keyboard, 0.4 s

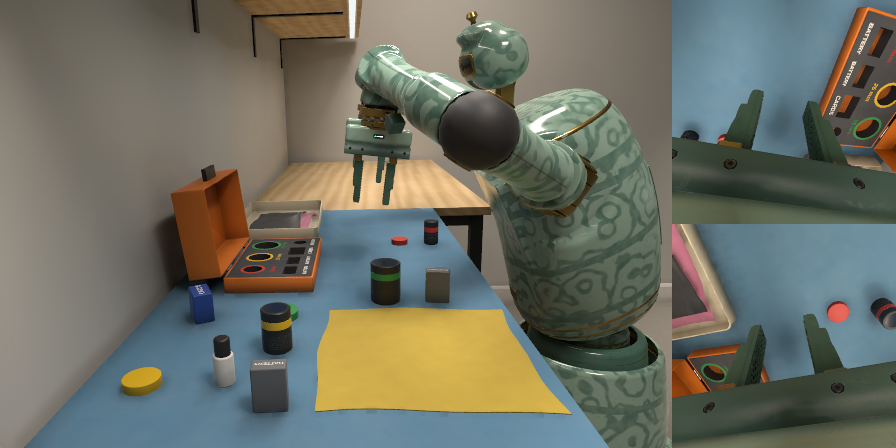R 64 167 1093, -11 99 1, 99 11 -4, 39. L 58 170 871, -12 99 0, -99 -12 3, 41. Base. Camera 1087, -1 24 97, 100 3 0

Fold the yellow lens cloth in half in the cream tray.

R> d28 f3 s68 l5 z3 L> d26 f3 s68 l5
